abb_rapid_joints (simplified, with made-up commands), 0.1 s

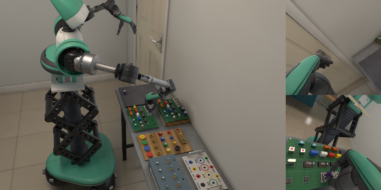R joints 89 33 -124 59 -41 85 43, 451 -229 53, -5 3 -100, -85 52 6, 6, tips 15 32 124, 16 60 126, 7 45 63, -10 43 56, -22 42 51. L joints 83 68 -50 134 74 -97 59, 400 201 389, 0 0 -100, -100 0 0, 96, tips 15 12 123, 21 -106 124, 4 -106 125, -13 -107 122, -28 -104 102. Torso joints 301. Base. Camera 30 -1479 1119, 23 77 -59, 96 -27 2
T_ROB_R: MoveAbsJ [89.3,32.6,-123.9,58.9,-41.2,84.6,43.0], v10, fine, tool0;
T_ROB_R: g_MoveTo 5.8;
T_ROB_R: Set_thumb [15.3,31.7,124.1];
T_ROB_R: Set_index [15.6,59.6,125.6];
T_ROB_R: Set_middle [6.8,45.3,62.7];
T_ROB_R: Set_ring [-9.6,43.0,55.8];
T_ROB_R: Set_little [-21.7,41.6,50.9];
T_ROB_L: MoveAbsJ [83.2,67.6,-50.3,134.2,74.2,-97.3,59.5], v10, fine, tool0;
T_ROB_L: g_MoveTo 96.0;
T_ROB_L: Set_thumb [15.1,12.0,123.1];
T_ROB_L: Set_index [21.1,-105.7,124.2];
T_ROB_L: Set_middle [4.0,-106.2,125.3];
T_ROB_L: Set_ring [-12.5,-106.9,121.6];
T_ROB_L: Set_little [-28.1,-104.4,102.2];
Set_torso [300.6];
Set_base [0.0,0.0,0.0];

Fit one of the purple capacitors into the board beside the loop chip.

T_ROB_R: MoveAbsJ [88.2,29.1,-125.0,53.8,-49.9,92.7,26.3], v300, fine, tool0;
T_ROB_R: g_MoveTo 0.0;
T_ROB_R: Set_thumb [16.0,42.1,121.3];
T_ROB_R: Set_index [17.3,49.2,122.1];
T_ROB_R: Set_middle [6.8,45.4,62.7];
T_ROB_R: Set_ring [-9.8,42.4,56.0];
T_ROB_R: Set_little [-21.3,41.6,50.8];
T_ROB_L: MoveAbsJ [83.2,67.7,-50.2,134.2,74.3,-97.3,59.4], v20, fine, tool0;
Set_base [-0.1,0.1,0.0];
